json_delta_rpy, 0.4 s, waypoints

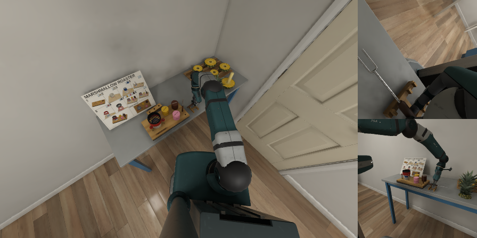R 617 118 903, -1 36 -93, -74 -63 -23, 0, tips 15 35 125, 16 56 126, 6 43 70. Base. Camera 6 180 1722, 48 5 -87, 10 -100 0

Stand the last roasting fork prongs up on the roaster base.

{"arm": {"position": {"x": -9.2, "y": 4.1, "z": 36.2}, "rotation": {"roll": 3.2, "pitch": -7.9, "yaw": 5.0}, "thumb": {"thumb_x": 0.9, "thumb_y": 11.1, "thumb_z": -3.4}, "index": {"index_x": 2.0, "index_y": -11.2, "index_z": -3.9}, "middle": {"middle_x": 0.0, "middle_y": 0.1, "middle_z": -4.8}}, "base": {"forward": -0.2, "left": 0.0, "turn_left": 0.0}}
